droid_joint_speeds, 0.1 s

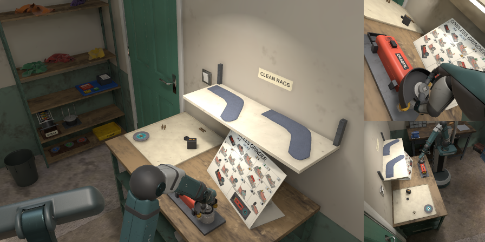R joints 70 13 126 4 -1, 241 -447 84, -1 1 -100, 35 -94 -2, 13, tips 17 27 106, 18 66 108, 6 44 65. Torso joints 577. Base. Camera -476 163 1139, 70 -47 -54, -57 -82 -2

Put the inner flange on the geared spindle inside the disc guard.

[0.00, 0.00, 0.00, 0.00, 0.00, 0.87, 0.000, -0.010, 0.001, -0.003, 0.027, 0.008, 0.000, 0.000, 0.000, 0.000, 0.000, 0.000, 0.00]
